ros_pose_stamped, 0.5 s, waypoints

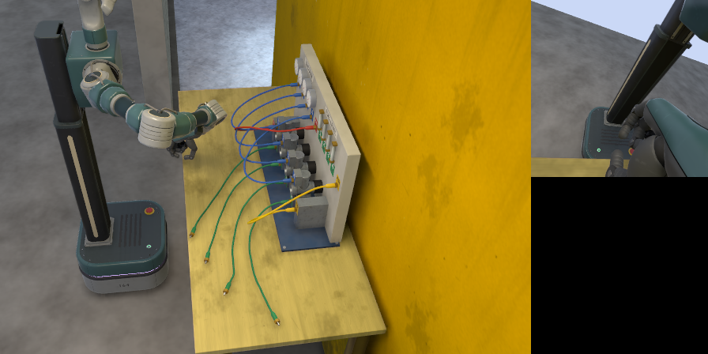R 309 -230 56, -9 -22 -97, -93 38 1, 7, tips 18 31 106, 18 63 108, 6 44 74, -10 40 66, -21 39 59. Base. Camera 339 -1663 1295, 14 72 -68, 99 -15 5
pose: {position: {x: 0.3089, y: -0.2300, z: 0.0558}, orientation: {x: 0.555, y: -0.824, z: 0.064, w: 0.100}}
gripper: {position: 0.0069}
thumb: {thumb_x: 0.0178, thumb_y: 0.0312, thumb_z: 0.1062}
index: {index_x: 0.0183, index_y: 0.0627, index_z: 0.1075}
middle: {middle_x: 0.0060, middle_y: 0.0436, middle_z: 0.0743}
ring: {ring_x: -0.0097, ring_y: 0.0400, ring_z: 0.0660}
little: {little_x: -0.0215, little_y: 0.0388, little_z: 0.0592}
base: {forward: 0.0000, left: 0.0000, turn_left: 0.000}

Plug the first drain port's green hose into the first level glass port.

pose: {position: {x: 0.3084, y: -0.2305, z: 0.0563}, orientation: {x: 0.555, y: -0.824, z: 0.064, w: 0.100}}
gripper: {position: 0.0071}
thumb: {thumb_x: 0.0175, thumb_y: 0.0312, thumb_z: 0.1061}
middle: {middle_x: 0.0060, middle_y: 0.0436, middle_z: 0.0745}
ring: {ring_x: -0.0097, ring_y: 0.0400, ring_z: 0.0661}
little: {little_x: -0.0208, little_y: 0.0388, little_z: 0.0591}
base: {forward: 0.0122, left: -0.1003, turn_left: 0.000}
